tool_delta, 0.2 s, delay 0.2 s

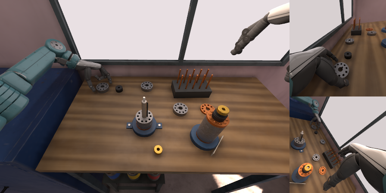R 251 143 244, 0 100 0, -40 0 91, 96, tips 15 -12 123, 21 106 124, 4 106 125. L -203 392 454, 33 86 -38, -75 0 -66, 48, tips 15 -4 124, 15 -90 125, 7 -44 74. Base. Head 1 46. Camera 1267, 0 72 69, 100 0 0

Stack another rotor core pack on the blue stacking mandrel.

R500500500t500500500 L495501507500500500496t500496500i500505500m500500500 B500500500
